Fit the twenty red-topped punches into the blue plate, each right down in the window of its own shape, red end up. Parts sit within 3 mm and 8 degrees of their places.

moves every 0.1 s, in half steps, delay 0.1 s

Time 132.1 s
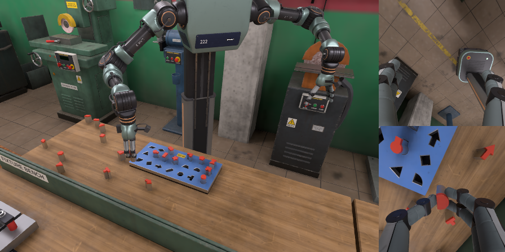C531 R448652447500600499524499403010t500486645i512512646m488512646e418588521 L665632530500600500406500467126t500575645i512426647m488426647e663545604

R583496503498406499500
R586498502498404499500
R584498501500402500500
R584498501500404500500
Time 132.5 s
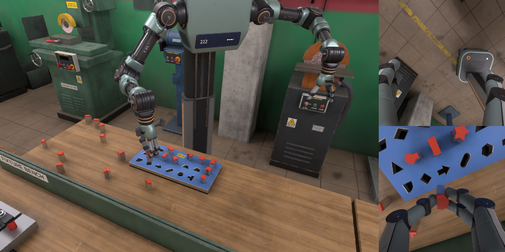C531 R466652447501600498579498439010t500486645i512512646m488512647e434601521 L665632530500600500406500467126t500575645i512426647m488426647e663545604

R584496501500404500500
R583498500500406500500
R583498500500404500500
R582498502501406498500
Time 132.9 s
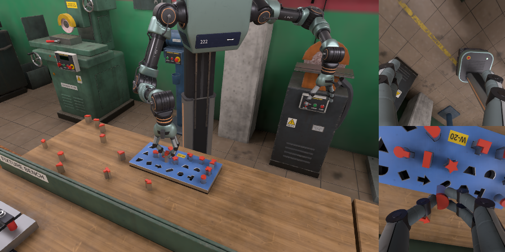C531 R481652447502600499600498494010t500486645i512512646m488512646e448608520 L665632530500600500406500467126t500575645i512426647m488426647e663545604

R582498502501406498500
R582498502498406499500
R580498501498406499500
R577504501500410500500
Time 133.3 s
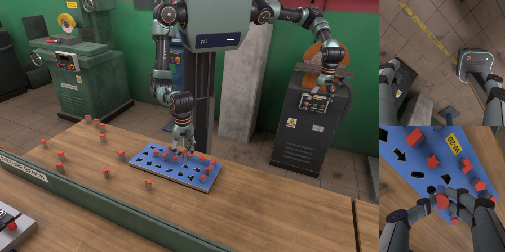C531 R501652447502600501577498564010t500486645i512512646m488512647e473612519 L665632530500600500406500467126t500575645i512426647m488426647e663545604

R561520501500428500500
R544536502501448498500
R521536501499472497500
R506526501498488499500
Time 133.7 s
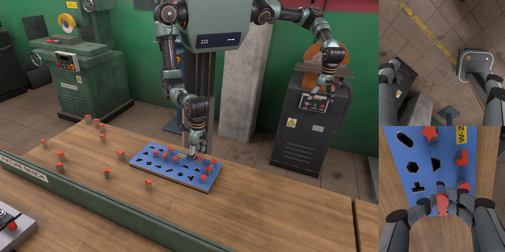C531 R511657447502600503548497588010t500486645i512512646m488512647e483611519 L666632530500600500406500467126t500575645i512426647m488426647e663545604

R496514502
R496504502
hold
hold
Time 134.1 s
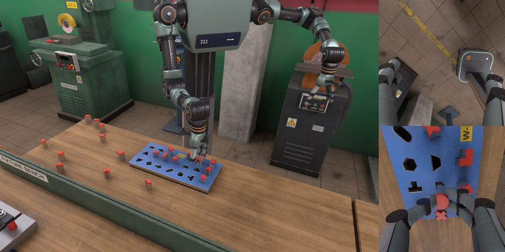C531 R511660447502600502546497589010t500486645i512512646m488512647e483612520 L665632530500600500406500467126t500575645i512426647m488426647e663545604

hold
hold
R496498500
hold
hold
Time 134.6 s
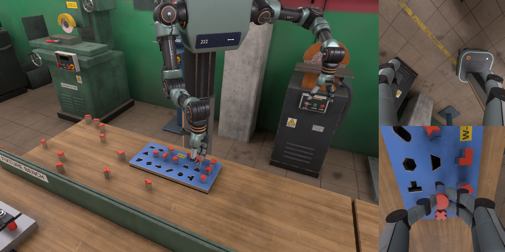C531 R511660446502600502546497589010t500486645i512512646m488512646e483612520 L665632530500600500406500467126t500575645i512426647m488426647e663545604

R497496501
hold
hold
R497502501501498498500
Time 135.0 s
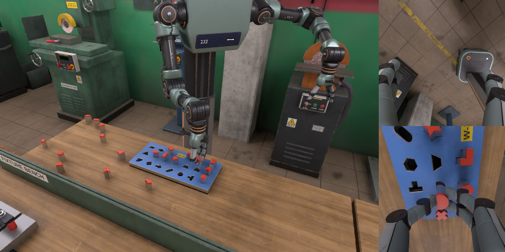C531 R511660446502600502546497589010t500486645i512512646m488512647e483612520 L665632530500600500406500467126t500575645i512426647m488426647e663545604

R496508500
R496510500503498499500
R496508500
R497508501
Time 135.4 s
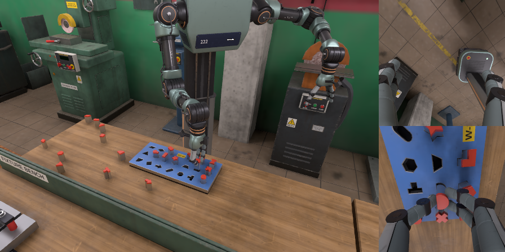C531 R510662446502600503545496589010t500486645i512512646m488512646e483611519 L665632530500600500406500467126t500575645i512426647m488426647e663545604

R497510501
R498512503
R496512502
R496514502
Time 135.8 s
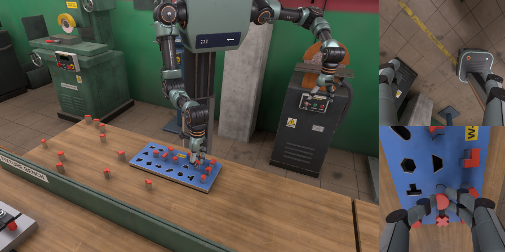C531 R510664446502600503545496589010t500486645i512512646m488512646e482611519 L665632530500600500406500467126t500575645i512426647m488426647e663545604

R497514501
R499510502
R499506502
hold
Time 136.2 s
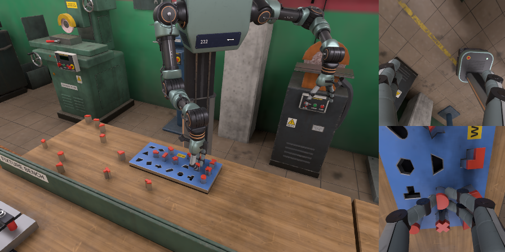C531 R510667446502600503545496589010t500486645i512512646m488512647e482612519 L665632530500600500406500467126t500575645i512426647m488426647e663545604

R497500501
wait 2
Rt500507498i500494498m500494497
Rt500502499i500498499m500498499
Rt500499500i500501500m500501500
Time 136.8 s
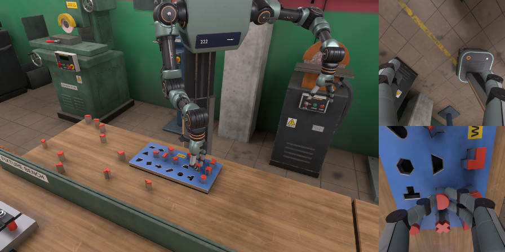C531 R510667446502600503545496589010t500486645i512513646m488513646e482611519 L665632530500600500406500467126t500575645i512426647m488426647e663545604

Rt500498500i500502500m500502500
Rt500497500i500503500m500503500
hold
hold
Rt500501500i500502500m500502500
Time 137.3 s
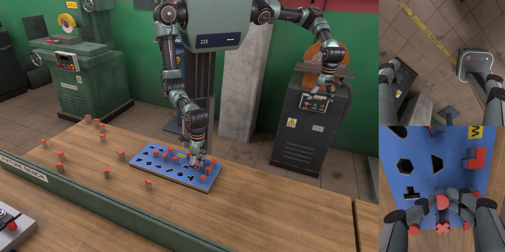C531 R510667446502600503545496589016t500483645i512515647m488515646e482612519 L665632530500600500406500467126t500575645i512426647m488426647e663545604

R499496502t500501500
R499482502
R496468502t500496500i500505500m500504500
R487454501t500493500i500507500m500506500
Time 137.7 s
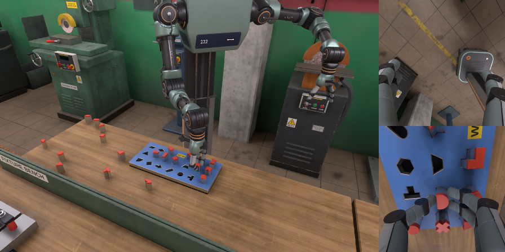C531 R510666446502600503545496589017t500483645i512517647m488517646e483612519 L665632530500600500406500467126t500575645i512426647m488426647e663545604

R472452499500502500500i500506500m500506500
R438466497500508500500
R404486494500512500500
R378498492499514502500
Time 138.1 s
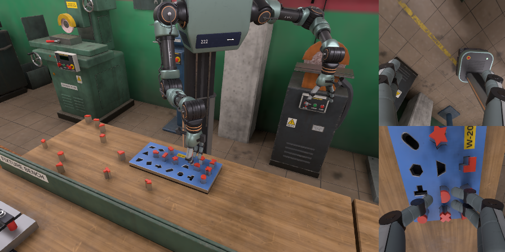C531 R505658446502600503547496588029t500477645i512523647m488523646e477612518 L666632530500600500406500467126t500575645i512426647m488426647e663545604

R372500493499516502500
R370498492497516501500
R370498492498516499500
R369498491500516500500
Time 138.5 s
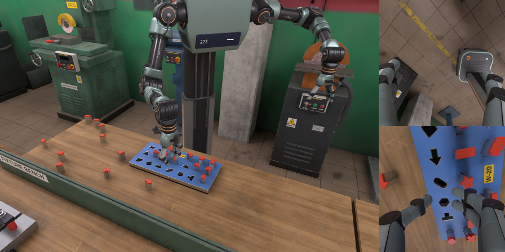C531 R476658443502600501557498582030t500476645i512524647m488524646e446606517 L665632530500600500406500467126t500575645i512426647m488426647e663545604

R370500492499516502500
R368500493499516502500
R372500493499516502500
R372498493499516502500
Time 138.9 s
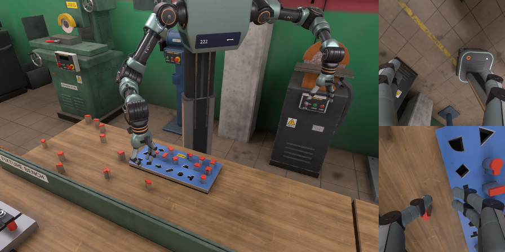C531 R450658441501600501566498575030t500476645i512524647m488524646e425593517 L665632530500600500406500467126t500575645i512426647m488426647e663545604

R372498493499516502500
R378498492499516502500
R388500494499514502500
R424506497500510500500
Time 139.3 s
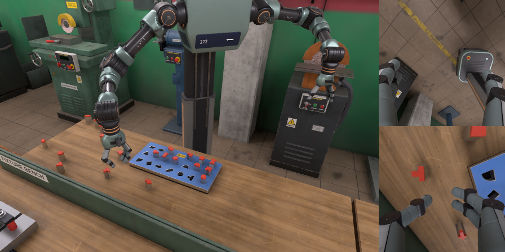C531 R427658440500600501574499568030t500476645i512524647m488524646e416583517 L665632530500600500406500467126t500575645i512426647m488426647e663545604

R455512500500506500500
hold
R496502502
hold
